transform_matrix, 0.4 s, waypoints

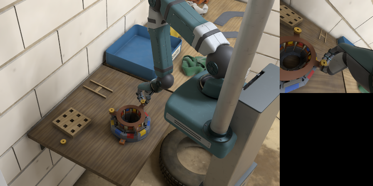R 425 -41 113, 0 0 -100, 99 -15 0, 17, tips 15 30 124, 24 63 125, 7 60 125. Base. Camera -300 812 1214, 48 -55 -68, -72 -70 5
matrix: 0.151 0.988 -0.003 0.425 0.988 -0.151 -0.001 -0.041 -0.002 -0.003 -1.000 0.113; gripper: 0.017; thumb: 0.015 0.030 0.124; index: 0.024 0.063 0.125; middle: 0.007 0.060 0.125
base: 0.000 0.000 0.000

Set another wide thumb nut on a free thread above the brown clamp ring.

matrix: 0.153 0.988 -0.004 0.425 0.988 -0.153 -0.003 -0.041 -0.003 -0.003 -1.000 0.107; gripper: 0.002; thumb: 0.017 0.047 0.119; index: 0.022 0.053 0.121; middle: 0.006 0.054 0.122
